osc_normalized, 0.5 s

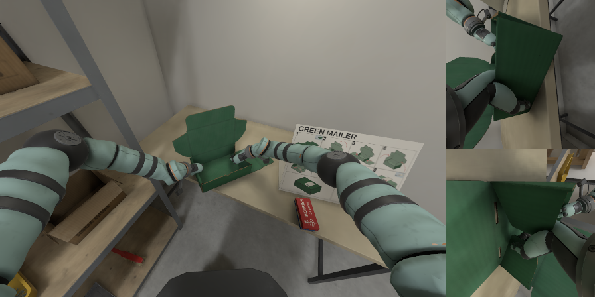R 649 -94 26, 74 20 -64, -44 86 -24, 0, tips 19 36 102, 18 45 106, 3 38 103. L 573 105 23, 51 21 -83, -40 92 -1, 6, tips 10 -27 104, 17 -45 104, 4 -45 106. Base. Head -3 39. Camera 128 -6 613, 71 -4 -70, -5 -100 0

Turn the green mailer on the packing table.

[0.004, 0.003, -0.001, 0.000, 0.000, 0.000, 1.00, 0.000, 0.000, 0.000, 0.000, 0.000, 0.000, 0.000, 0.000, 0.000, 0.001, 0.001, 0.096, 0.000, 0.000, 0.000, 0.99, -0.011, 0.038, 0.009, 0.001, -0.019, 0.003, -0.001, -0.006, 0.006, 0.000, 0.000, 0.000, 0.000, 0.000]
